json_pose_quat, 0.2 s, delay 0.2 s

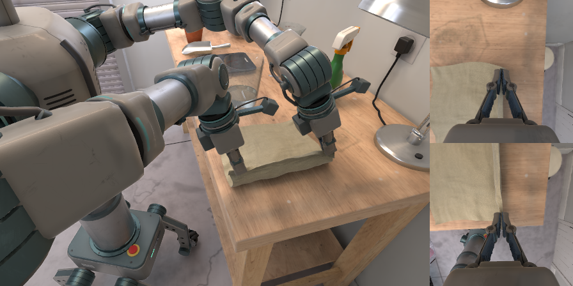R 478 -60 948, 30 10 -95, 41 -91 4, 2. L 671 33 949, 44 16 -88, 40 -92 3, 2. Base. Camera 497 -423 1344, -14 73 -67, 98 18 -1
{"right": {"position": [0.478, -0.060, 0.948], "rotation": [0.015, -0.964, -0.213, -0.157], "gripper": 0.002}, "left": {"position": [0.671, 0.033, 0.949], "rotation": [0.036, -0.950, -0.199, -0.239], "gripper": 0.002}, "base": [0.000, 0.000, 0.000]}

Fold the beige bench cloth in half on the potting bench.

{"right": {"position": [0.475, -0.055, 0.952], "rotation": [0.009, -0.964, -0.214, -0.157], "gripper": 0.005}, "left": {"position": [0.670, 0.040, 0.954], "rotation": [0.036, -0.949, -0.199, -0.241], "gripper": 0.005}}
